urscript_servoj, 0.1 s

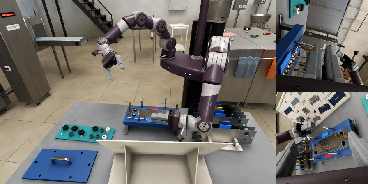R joints 11 35 22 64 -117 -71 -62, 595 -101 298, 21 81 -54, 46 -57 -68, 93. L joints 24 61 28 66 -85 -84 -61, 585 182 148, 52 -85 -5, 7 -1 100, 9. Torso joints 741. Base. Camera 1003 587 651, -54 -66 -52, -76 65 -4
servoj([0.1922, 0.6191, 0.3781, 1.1177, -2.0478, -1.2407, -1.0780]) # right
rq_move(1) # right
servoj([0.4224, 1.0615, 0.4872, 1.1485, -1.4759, -1.4728, -1.0724]) # left
rq_move(230) # left
set_torso([0.741])
set_base([0.000, 0.000, 0.0000])

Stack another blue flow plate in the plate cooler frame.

servoj([0.1920, 0.6204, 0.3776, 1.1165, -2.0477, -1.2399, -1.0771]) # right
rq_move(0) # right
servoj([0.4348, 0.8948, 0.5631, 1.3499, -1.2624, -1.4033, -0.9938]) # left
rq_move(229) # left
set_base([0.000, 0.000, -0.0003])
